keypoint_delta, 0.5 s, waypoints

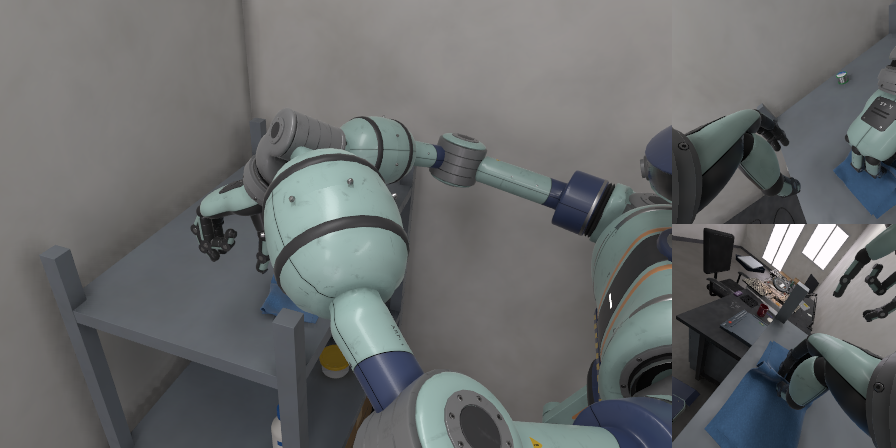R -50 518 663, 0 100 -1, -36 -1 -93, 2, tips 16 43 120, 23 59 123, 6 61 123, -10 40 60. L -127 387 552, -5 100 3, 91 5 -42, 53, tips 15 -13 125, 24 -80 125, 6 -81 125, -10 -40 66. Camera 911, 0 52 85, 100 0 0

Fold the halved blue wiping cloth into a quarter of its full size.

R499505500508500520494500484t498485505i501506502m500506503r500500504 L499500500504501499496501503t500500500i500500500m500500500r500500500
